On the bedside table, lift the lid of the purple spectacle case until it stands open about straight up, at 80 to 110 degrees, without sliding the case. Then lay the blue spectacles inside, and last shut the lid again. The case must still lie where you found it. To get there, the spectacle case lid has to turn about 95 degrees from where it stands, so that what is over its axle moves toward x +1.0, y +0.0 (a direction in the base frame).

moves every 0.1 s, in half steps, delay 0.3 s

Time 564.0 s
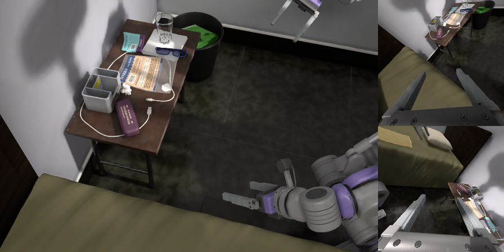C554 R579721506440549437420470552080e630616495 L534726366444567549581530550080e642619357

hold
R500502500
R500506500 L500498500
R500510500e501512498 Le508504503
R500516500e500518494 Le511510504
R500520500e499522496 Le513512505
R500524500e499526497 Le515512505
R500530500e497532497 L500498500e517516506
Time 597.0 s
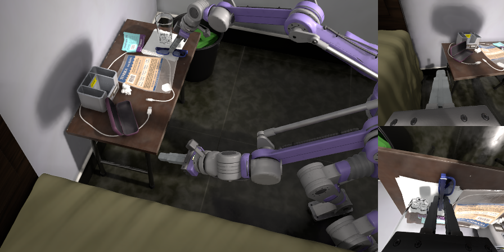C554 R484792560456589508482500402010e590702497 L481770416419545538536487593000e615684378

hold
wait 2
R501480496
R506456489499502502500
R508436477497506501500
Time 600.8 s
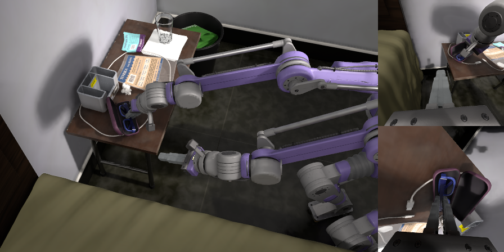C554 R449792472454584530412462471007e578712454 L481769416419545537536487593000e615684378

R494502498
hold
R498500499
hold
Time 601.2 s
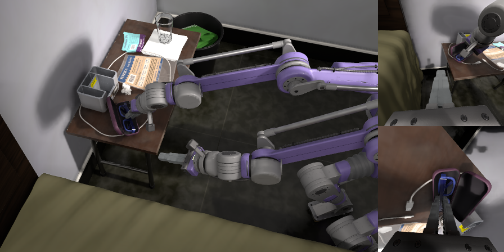C554 R448792472454584530412461471008e578714454 L481769416419545538536487593000e615684378

hold
hold
hold
R505490498
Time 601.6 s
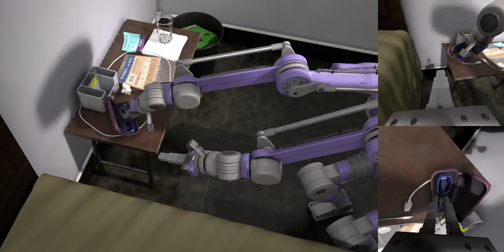C554 R448792471454584530412462471015e578714454 L481769416419545537536487593000e615684378

R511478493496498501500
R505472491482492509500
R496468492468484519500
R482458496459478526500
R470450496454476528500
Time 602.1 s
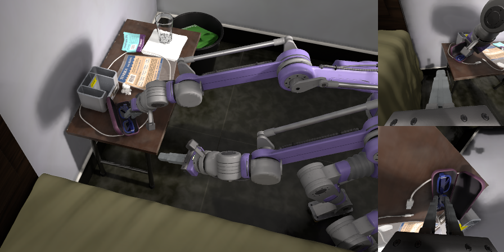C554 R449788470451584523414457471015e579705454 L481769416419545538536487592000e615684378

R461456497452476530500
R459468496454478528500
R463482496470484519500
R472496495488492511500
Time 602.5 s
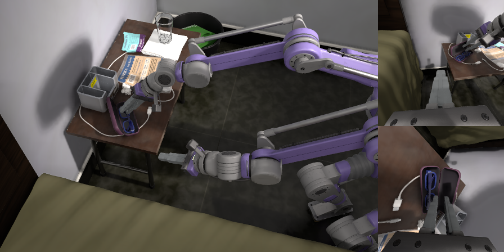C554 R443779469434574487430433476015e581697463 L481769416419545538536487593000e615684378

R485502495
L500500500
hold
hold
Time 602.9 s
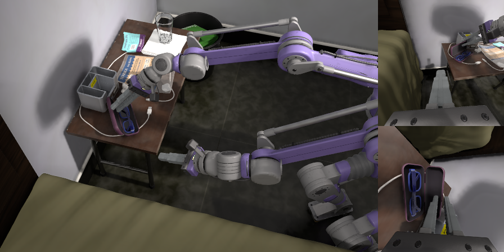C554 R438777468428564473438423481015e580704467 L481770416419545538536487593000e615684378

R496508499
R495512496501502498500
R499514497
R504512499
R509506503
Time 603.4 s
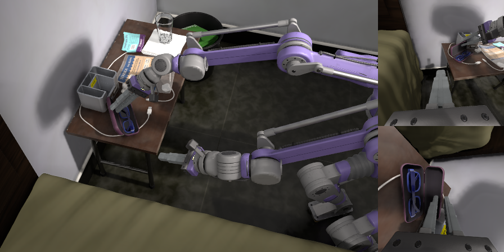C554 R437778468428564473439423481015e579706467 L481769416419545538536487593000e615684378

R513500505
R517498506
R519498507
R513498505
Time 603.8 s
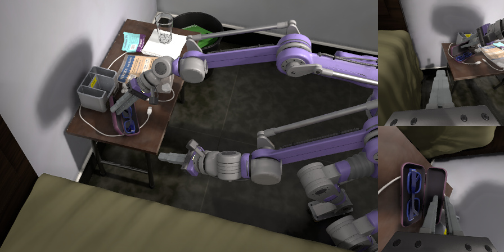C554 R438780468428564474438424482015e580705467 L481770416419545537536487593000e615684378

hold
hold
R497498501497506514500
R497496501492512529500
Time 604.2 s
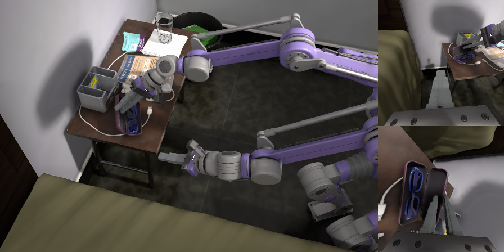C554 R441779469428565474438424482015e581701467 L481769416419545538536487593000e615684378

R497496501489518537500
R497498501490520541500
R496498501491518539500
R495500502493516532500
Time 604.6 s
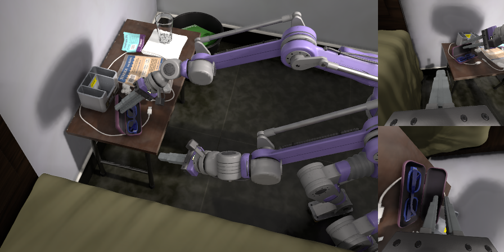C554 R441779469418553476449415488015e581698465 L481770416419545538536487593000e615684378

R497502503496510518500
hold
R500500500499500502500
hold
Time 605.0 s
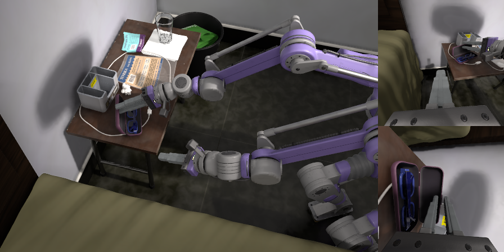C554 R440779469405528485472404499015e580702463 L481770416419545538536487593000e615684378

hold
R500500500501500498494
R498500499
R498500499498500499496
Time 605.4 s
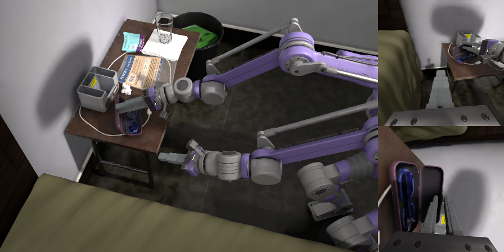C554 R440779470405527485473404500015e580702464 L481770416419545537536487593000e615684378

R500500500498500499497
hold
hold
R498502499500500500497
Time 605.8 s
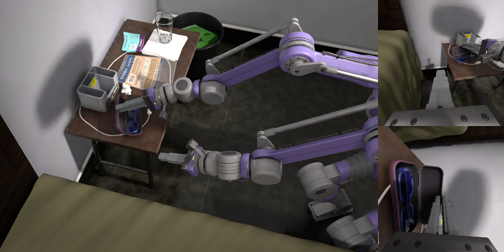C554 R440778469405527485472404500005e580702463 L481769416419545538536487593000e615684378

hold
hold
R500500500500500500504
hold
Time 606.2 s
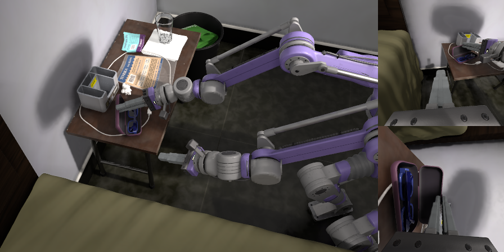C554 R440778469405528486472404500004e580702463 L481769416419545538536487593000e615684378

hold
R498494499501498498500
R497488497500494494500
R491490495501486496500
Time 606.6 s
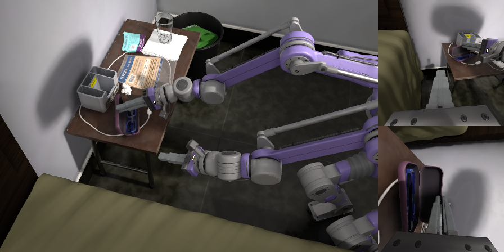C554 R440778469405528486472404500004e580701463 L481769416419545538536487593000e615684378

R486494491502478501500
R486498491500476506500
R490502492499478510500
R499504497496486518500
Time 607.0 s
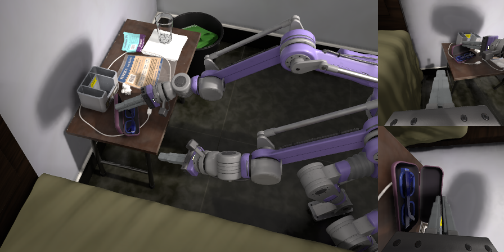C554 R439777469407531478469405497004e580702466 L481769416419545538536487593000e615684378

R508506503494494523500
R513508505492498529500
R513508505490500528500
R509508503494500517500
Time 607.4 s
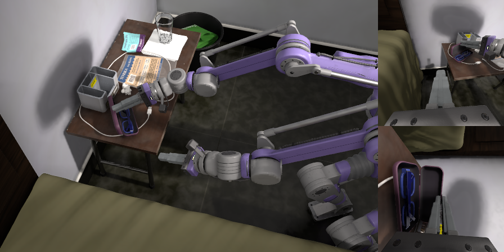C554 R437777467409523466477403495003e579709469 L481770416419545537536487593000e615684378

hold
hold
hold
R500504500501500498510
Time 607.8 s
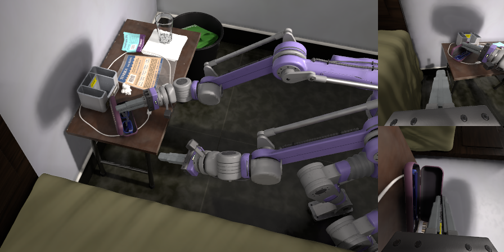C554 R440778468407503464496400501003e579718470 L481770416419545538536487593000e615684378

R500504500501500498505
hold
hold
hold
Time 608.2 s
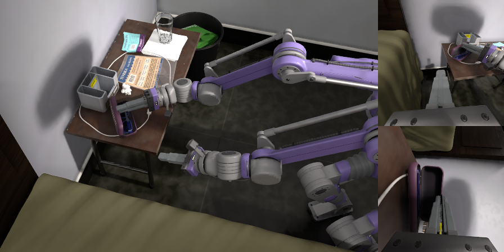C554 R440778468407503464496400501013e579718470 L481770416419545538536487593000e615684378

hold
hold
R506504502505504487500
R513504505509508474500
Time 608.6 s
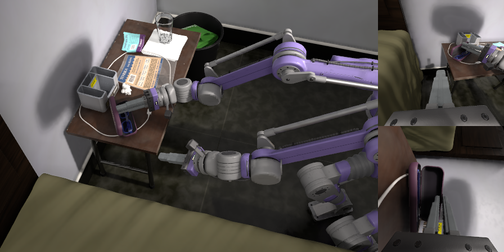C554 R440778468407504464496400501007e579718470 L481769416419545538536487593000e615684378

R520502505511506468500
R521504505512502466500
R521506507511500463500
R519508507511498462500
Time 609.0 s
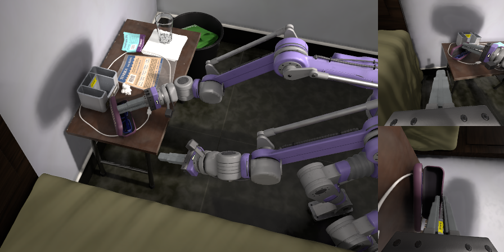C554 R442779469407517468483401497007e580706468 L481769416419545538536487593000e615684378

R519508507513498462500
R519510507513498464500
R515510505513500464500
R514508507512500466500
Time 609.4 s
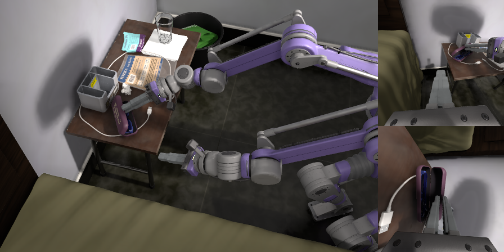C554 R446780470415544470457410489007e582696467 L481770416419545538536487593000e615684378

R519496507507500479500
R521482507503500492500
R523474508
R523472508
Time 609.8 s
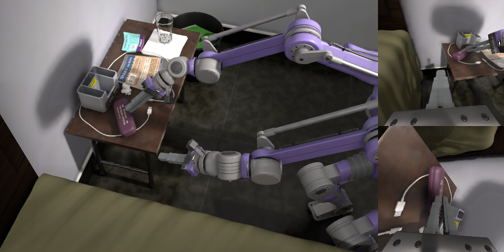C554 R450781471430566475436425481007e583692466 L481770416419545538536487593000e615684378

R515482505
hold
hold
hold
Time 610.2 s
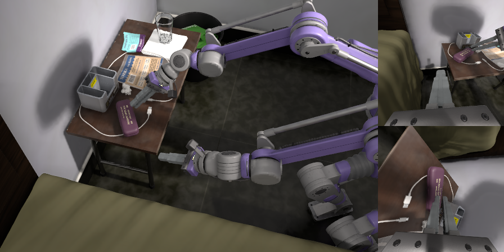C554 R455776473430567475435426481007e586685466 L481769416419545538536487593000e615684378

R513486505500500500540 L504494499500500500540
R530472511500500500540 L510490497500500500540
R543460515500500500540 L514486496500500500540
R547456516500500500540 L515484495500500500540
